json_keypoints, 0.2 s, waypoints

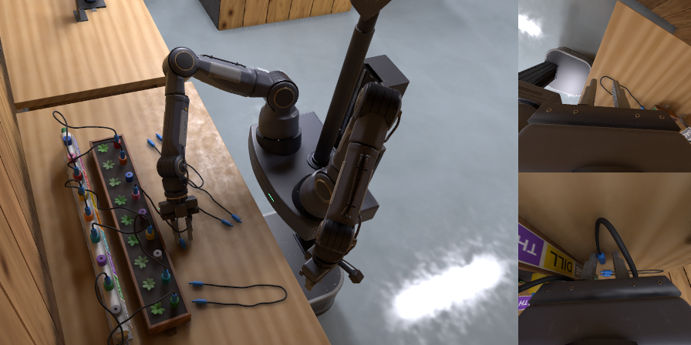R 488 95 18, 5 64 -77, -100 7 0, 29. L 250 430 182, 0 0 -100, 94 33 0, 28. Base. Camera 767 863 1326, -35 -54 -76, -90 41 13
{"right": {"points": [482.3, 18.0, 109.5, 512.5, 93.1, 17.6, 463.4, 96.7, 17.6]}, "left": {"points": [250.0, 429.9, 302.0, 273.3, 437.6, 182.0, 227.5, 421.7, 182.0]}, "base": [0.0, 0.0, 0.000]}

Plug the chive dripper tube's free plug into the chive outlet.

{"right": {"points": [482.2, 17.8, 106.5, 512.3, 93.0, 14.7, 463.2, 96.5, 14.7]}, "left": {"points": [250.0, 430.0, 301.9, 273.2, 437.7, 181.9, 227.4, 421.9, 181.9]}, "base": [0.0, -0.1, 0.000]}
